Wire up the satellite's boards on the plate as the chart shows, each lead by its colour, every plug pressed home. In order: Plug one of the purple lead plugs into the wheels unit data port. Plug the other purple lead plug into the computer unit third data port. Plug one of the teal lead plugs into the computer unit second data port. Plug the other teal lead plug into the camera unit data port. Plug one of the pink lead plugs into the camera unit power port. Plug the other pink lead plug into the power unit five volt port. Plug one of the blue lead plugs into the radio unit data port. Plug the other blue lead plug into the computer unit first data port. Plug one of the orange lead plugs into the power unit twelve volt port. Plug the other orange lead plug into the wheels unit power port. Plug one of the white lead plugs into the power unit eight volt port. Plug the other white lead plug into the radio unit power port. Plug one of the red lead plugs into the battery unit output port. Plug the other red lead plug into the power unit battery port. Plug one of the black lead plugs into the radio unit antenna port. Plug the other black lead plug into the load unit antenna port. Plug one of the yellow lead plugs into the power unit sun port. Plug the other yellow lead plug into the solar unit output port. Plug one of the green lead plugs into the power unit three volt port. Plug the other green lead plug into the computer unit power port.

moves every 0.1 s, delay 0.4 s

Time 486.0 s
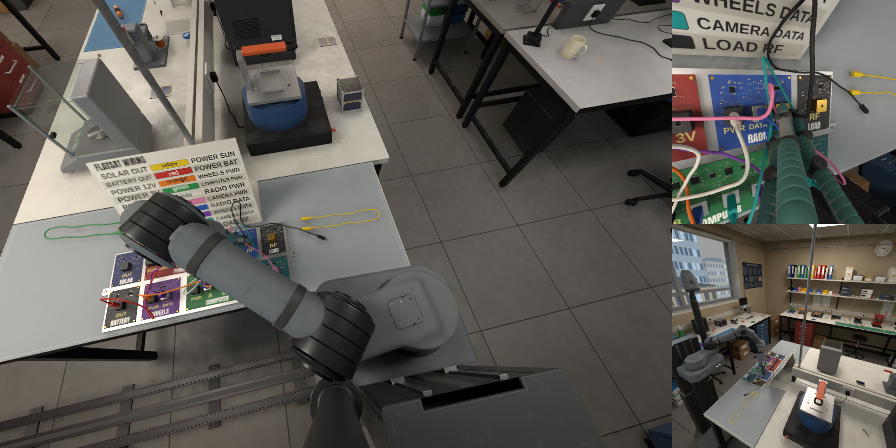C562 R428696337527590535546456577014e443588293

R500499500
hold
hold
R500499500500500500514
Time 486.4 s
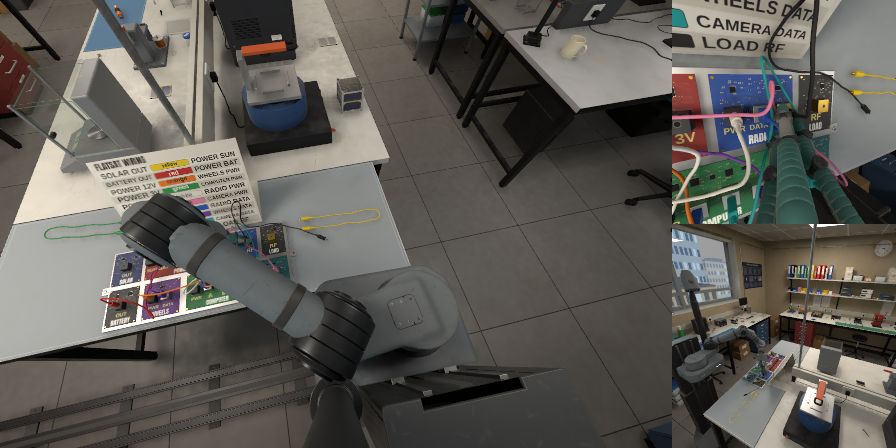C562 R428697337527590535546456577014e442588293

R499498500
R499494500
R499490500
R499487499
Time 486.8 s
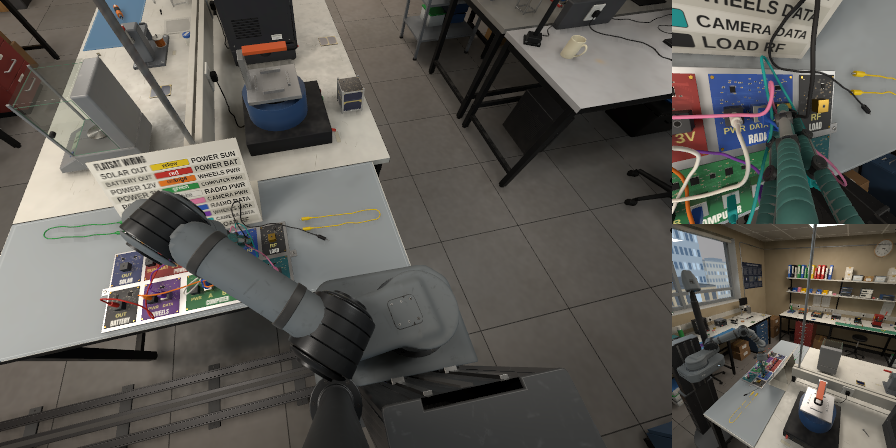C562 R428697336527590534546457578014e443587293

R499486499
R496484496
R493482491
R490479487
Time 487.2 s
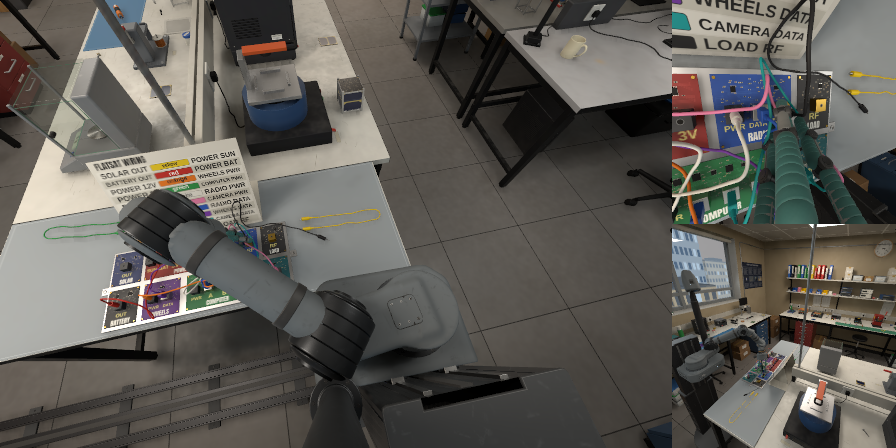C562 R428695336527590534546457578028e444585293

R489475486
R492467490
R497460496499499500500
R503456500497495501500
